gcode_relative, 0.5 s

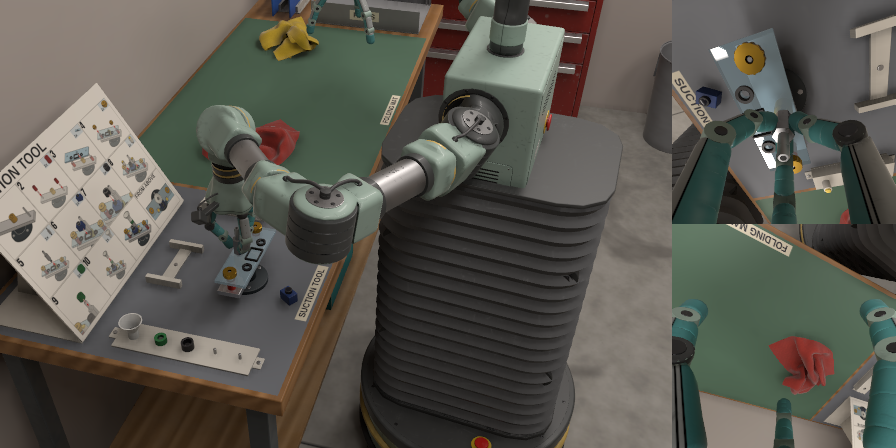R 410 -191 1059, 0 0 -100, 0 100 0, 142, tips 0 -82 147, 71 41 147, -71 41 147. L 397 402 892, 0 0 -100, 94 33 0, 12, tips 0 14 146, 12 -8 146, -13 -7 146. Base. Camera -157 1327 1784, 28 -73 -63, -93 -36 0

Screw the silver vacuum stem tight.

T2 G91 G1 X-0.2 Y-0.3 Z-0.1 A-0.2 B0.0 C-63.0 S0.1
